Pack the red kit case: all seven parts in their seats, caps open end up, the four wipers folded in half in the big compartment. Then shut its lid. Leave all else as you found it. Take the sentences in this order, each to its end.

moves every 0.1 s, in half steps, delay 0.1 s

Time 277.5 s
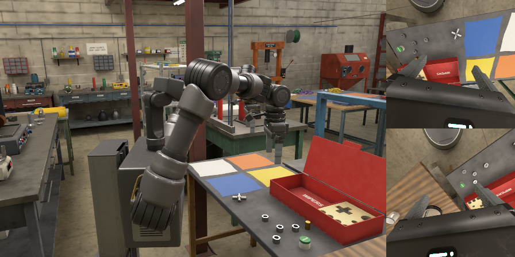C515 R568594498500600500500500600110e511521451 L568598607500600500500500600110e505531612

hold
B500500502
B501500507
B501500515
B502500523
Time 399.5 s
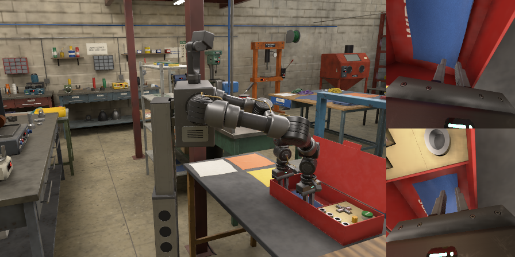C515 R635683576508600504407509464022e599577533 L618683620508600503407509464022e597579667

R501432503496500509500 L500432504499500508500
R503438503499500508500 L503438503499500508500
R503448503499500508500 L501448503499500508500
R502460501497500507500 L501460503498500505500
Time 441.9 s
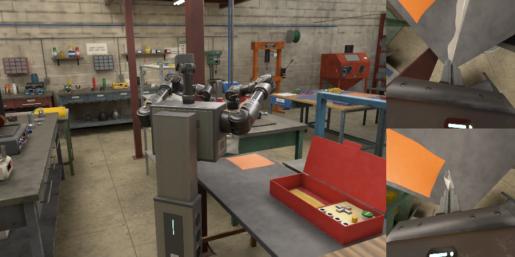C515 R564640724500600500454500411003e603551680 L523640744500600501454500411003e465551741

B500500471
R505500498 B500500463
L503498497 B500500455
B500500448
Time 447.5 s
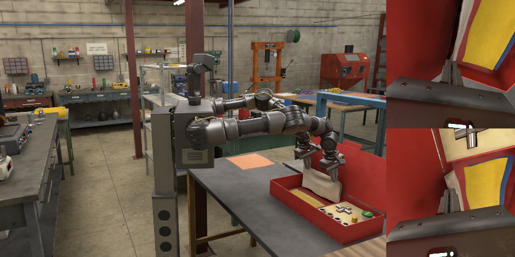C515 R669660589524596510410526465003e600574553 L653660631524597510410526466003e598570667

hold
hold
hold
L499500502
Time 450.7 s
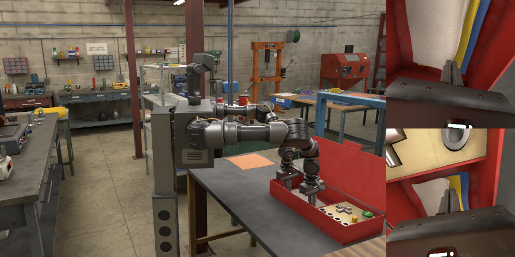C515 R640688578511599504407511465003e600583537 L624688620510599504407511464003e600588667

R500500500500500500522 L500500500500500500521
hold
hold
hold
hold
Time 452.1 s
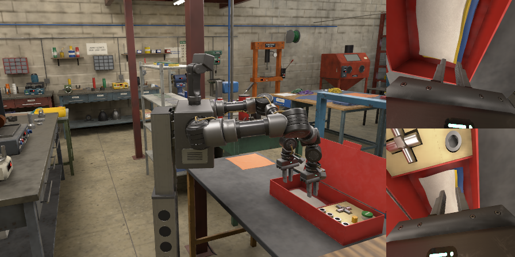C515 R638672578505600502407506464025e599573536 L622672620505600502407505464024e600577670

R489464499498500505500 L489464499499500508500
R492476499498500505500 L493474501
R496486500 L496488500499500502500
L497496501
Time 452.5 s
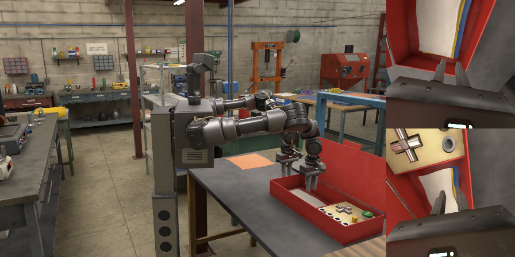C515 R636665578501600500407501464025e598568537 L620665620501600501407501464024e599572672

hold
L500500500
hold
B500500503
B500500511
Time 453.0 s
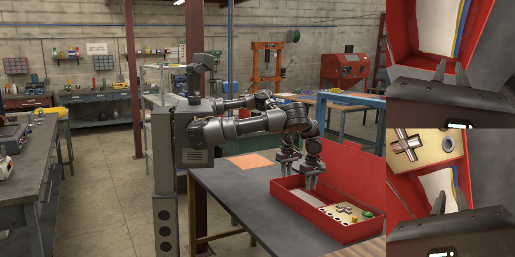C515 R636665578501600500407501464025e598567538 L620665620501600501407501464024e599571673

B500500524
R500500504 L500500504 B500500538
B500500550
L499500506 B500500560
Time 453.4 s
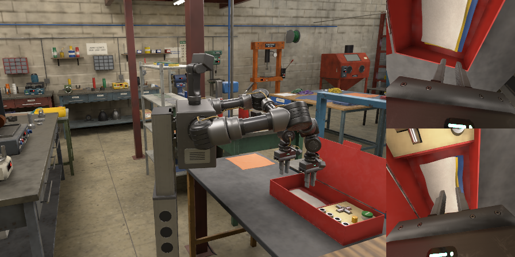C515 R639665590501600500410501457025e603567544 L619665631501600501410501457024e595571679

R500500504 B500500567
B500500573
B500500576
B500500578
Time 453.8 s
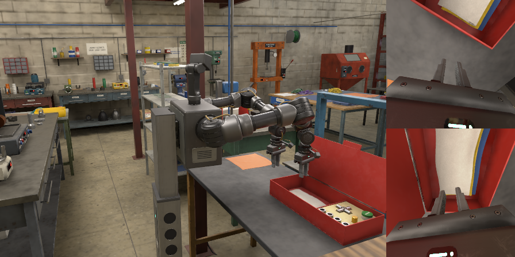C515 R641665622501600500420501440025e614568568 L613665657501600501420501439024e581571699

B500500578
B500500574
B500500567
B500500559
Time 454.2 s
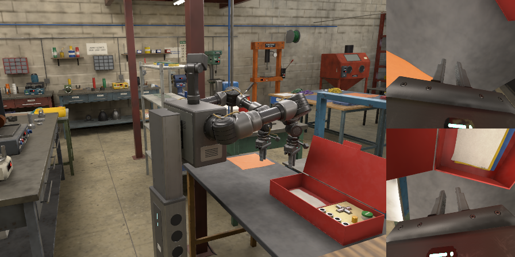C515 R636665656501600500436501423025e622568598 L601665685500600501436501423024e560571718

B500500550
B500500539
R502498496 B500500527
L501500498 B500500514
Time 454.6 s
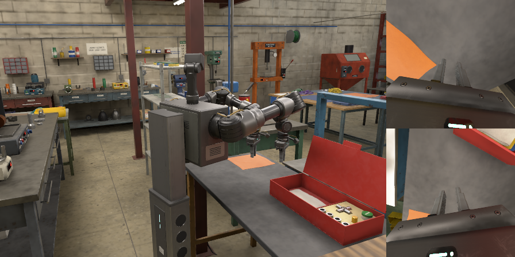C515 R629665676501600500447501415025e623568619 L590665699500600501447501415024e544571728

R502500495 L502500496 B505500509
B518500516
R502502501 B532501529
B541501539
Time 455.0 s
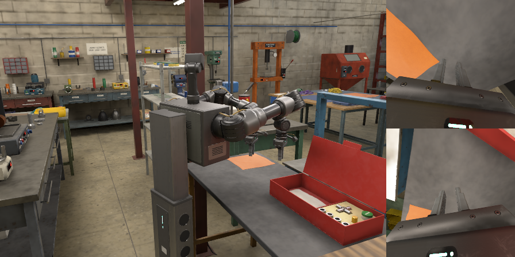C515 R630664683501600501451502413025e625567626 L590664705501600502451502413024e541572732

B541501538
L499502506 B533501530
B517500517
L494490484
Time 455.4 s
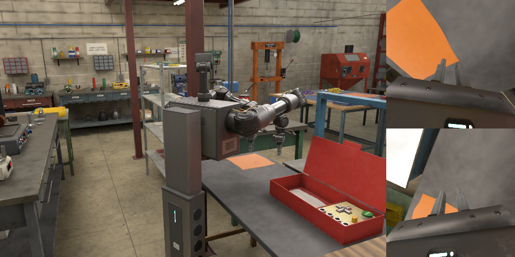C515 R635666710500600500460500408025e636567651 L594666728500600500460500408024e541572747

R489490480 L489490480
hold
hold
hold
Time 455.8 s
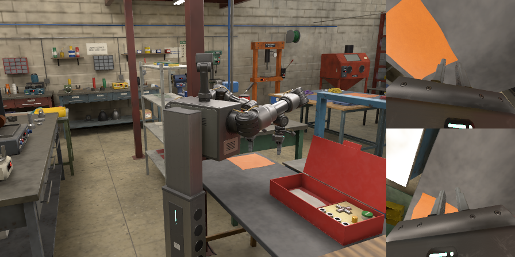C515 R634664707501600501460501408025e637566651 L592664725500600501460501408024e540571749

hold
hold
hold
hold
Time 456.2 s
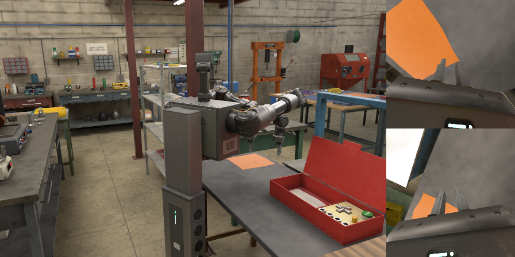C515 R635666709500600500460500408025e636568653 L594666727500600500460500408024e541572748

hold
R492500507500506500531 L495502515500506500531
R490508517499514502500 L499508535501514503500
R480510524500520504500 L497510554501520503500
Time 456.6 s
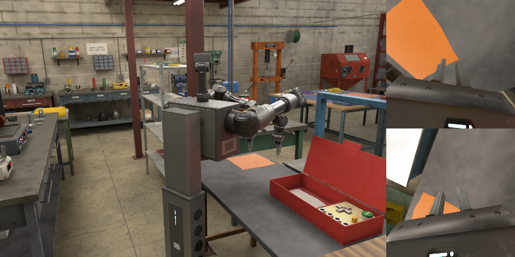C515 R633665709500600501457501409037e636568653 L592665728500600501458501409024e541571748

R471508524501526503500 L494508561501524503500
R466510526501528503500 L490510566503528503500
R464514530503528503500 L492512567503530503500
R467518533503528503500 L493516567503528503500
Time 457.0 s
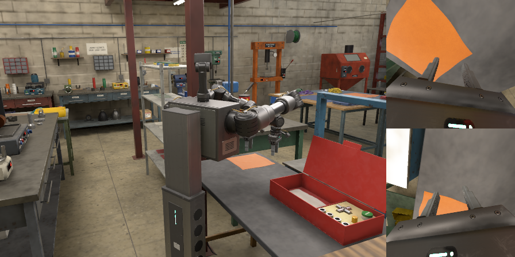C515 R628667714498600501442500418056e634571657 L591667740498600503442501419055e538571751

R468520536504528502500 L496520566503528503500
R466522535504528502500 L496522566503528503500
R462522535503528503500 L496522566504528502500
R464524536503528503500 L497522565504526502500e497522507
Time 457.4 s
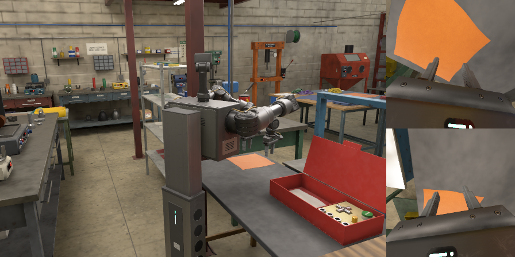C515 R621672721497600504427500432056e630577662 L590671754496600505427500432055e538573752

R463526538504526502500 L498524563504526502500e499532506
R465528539504526502500 L498528563504526502500e499540506
R467532540504526502500 L499532561504526502500e501540503
R467536540504524502500e464532530 L499536559504526502500
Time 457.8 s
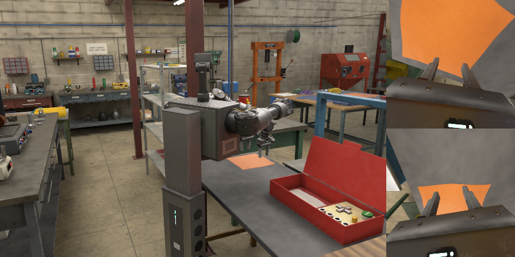C515 R613677729496600507415500447056e625583668 L589677767496600508415501447055e537579753

R467538538504522502500 L500538553504524502500
R474534532504518502500 L502536545504518502500
R478538523502514501500 L498538532502514501500
R486530516503510499500 L500530524
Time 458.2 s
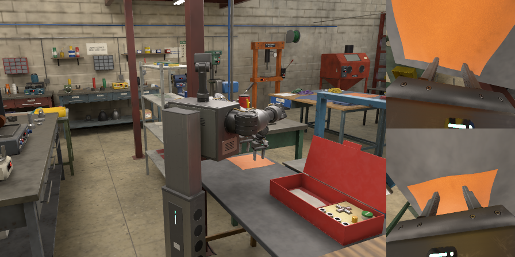C515 R607685736496600509408500460056e618590674 L589685778496599510408500460055e539586752

R491524511501506498500 L500522515501506498500
R498512505 L499512506
R499504502
hold
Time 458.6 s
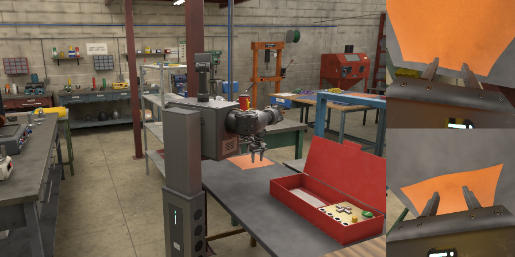C515 R606689739497600509407501464056e614595676 L589689780497599510407501464055e540591751

hold
hold
L500500500
R500500500
R500506500498500499500 L500508500497500501500
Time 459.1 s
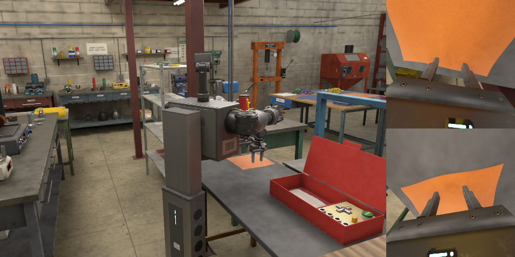C515 R606689739497599510407501463056e614595676 L589689780497599510407501463055e540591751

R502514501496500498500 L501514503496500500500
R502520501494500499500 L501520503495500498500
R504522502494500499500 L500522504495498498500
R500520500495500498500 L499522502
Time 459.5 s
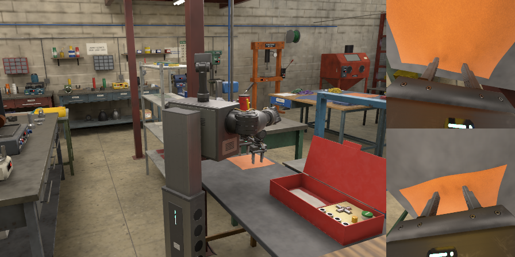C515 R606692739497600507407500463056e611596678 L589692781498600507407500463055e540593751

R500518500 L499520502498500499500
R501514498 L500516500
R501512498 L501512498
R500508500 L501508498
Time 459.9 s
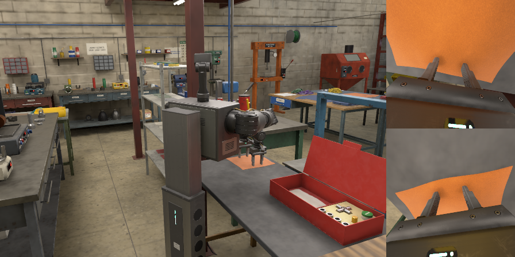C515 R606695739498600505407500463056e607600679 L589696781498600506407500463055e540597750

hold
L500506500
hold
hold
R500504500500500500490 L500506500500500500490
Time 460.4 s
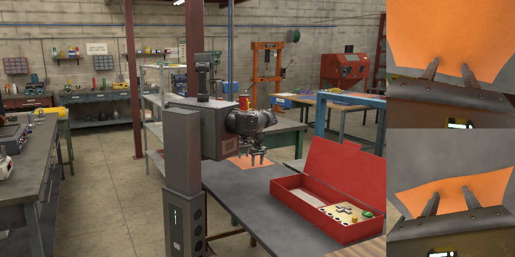C515 R606696739499600505407500463055e606600679 L589696781498600506407500463055e541598749

R500504500500500500490 L500506500500500500490
R500504500500500500490 L500506500500500500490
R504504502500500500490 L502506501500500500490
R504504502500500500490 L502506501500500500490
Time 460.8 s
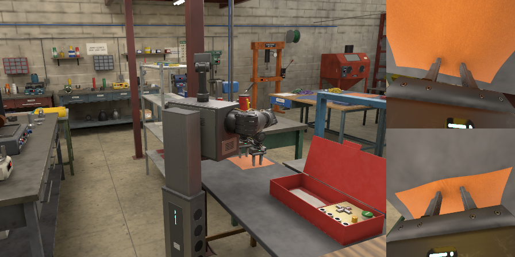C515 R606696738498600505407500463044e606600679 L589696781498600506407500463045e541598749

R502504501500500500490 L502506501500500500490
R502504501500500500490 L500506500500500500490
R502504501500500500490 L500506500500500500490
R502504501501500498490 L500506500500500500490
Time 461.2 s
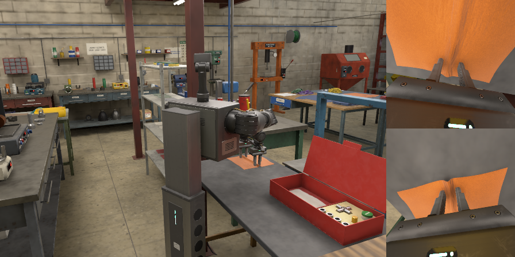C515 R606696739498600505407500463025e606600680 L589696781498600506407500463035e541598749

R502504501501500498491 L502506501500500500490
R502504501500500500492 L502506501500500500490
L502506501500500500491
R502504501500500500495 L500506500500500500492
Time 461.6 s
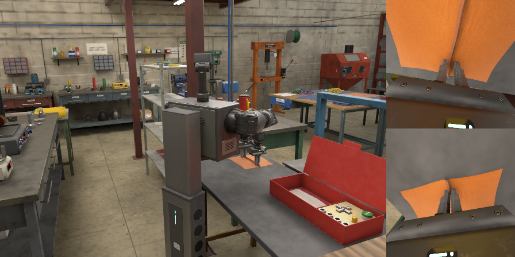C515 R606696739499600505407501463005e606600679 L589696781498600505407500463016e541598749

L498506499500500500495
hold
hold
hold
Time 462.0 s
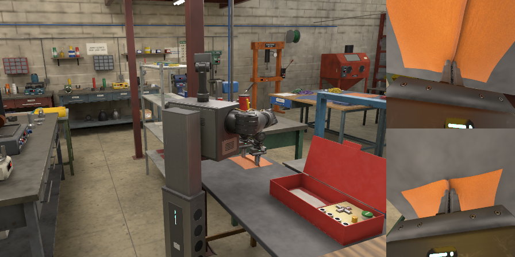C515 R606696739499600505407500463002e606600679 L590696781499600506407501463002e540598750

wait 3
R502490501 L498490499
R502472501502502501500 L498474499502502501500
R503452499 L500452500504502502500
R501438494502500501500 L500436496
